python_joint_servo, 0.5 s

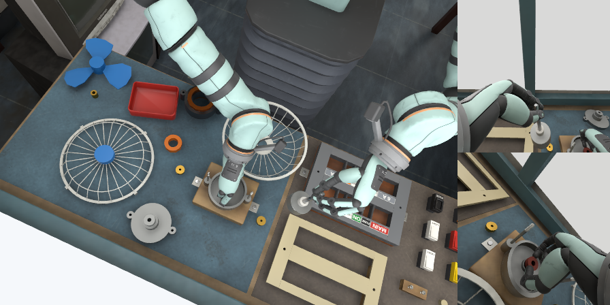R joints 81 23 -106 82 56 -67 124, 513 -17 49, -1 0 -100, 100 -1 -1, 10, tips 15 23 90, 15 54 92, 5 37 57. L joints 24 31 -17 120 49 -83 101, 509 134 237, 25 -65 -72, -93 -36 -1, 0, tips 14 -33 104, 20 -44 105, 6 -47 105. Torso joints 298. Base. Camera 714 -15 756, -38 -5 -93, -38 92 11
right.servo_j([1.413, 0.396, -1.843, 1.431, 0.973, -1.169, 2.170])
right.gripper.move(0.010)
right.move_thumb(0.015, 0.023, 0.090)
right.move_index(0.015, 0.054, 0.092)
right.move_middle(0.005, 0.037, 0.057)
left.servo_j([0.424, 0.543, -0.304, 2.099, 0.853, -1.455, 1.760])
left.gripper.move(0.000)
left.move_thumb(0.014, -0.033, 0.104)
left.move_index(0.020, -0.044, 0.105)
left.move_middle(0.006, -0.047, 0.105)
torso.move(0.298)
base.move(0.000, 0.000, 0.000)

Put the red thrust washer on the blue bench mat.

right.servo_j([1.440, 0.422, -1.828, 1.479, 1.003, -1.199, 2.173])
right.gripper.move(0.006)
right.move_thumb(0.014, 0.025, 0.089)
right.move_index(0.016, 0.049, 0.090)
right.move_middle(0.005, 0.037, 0.055)
left.servo_j([0.424, 0.544, -0.303, 2.102, 0.855, -1.457, 1.762])
left.move_thumb(0.015, -0.045, 0.099)
left.move_index(0.019, -0.041, 0.104)
left.move_middle(0.005, -0.039, 0.101)
